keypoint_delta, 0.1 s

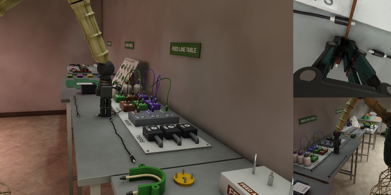R -198 360 1200, 0 100 0, 31 0 -95, 18. Camera 378, 1 22 98, 100 -4 0

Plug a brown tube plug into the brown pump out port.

R500501500503500492498500508
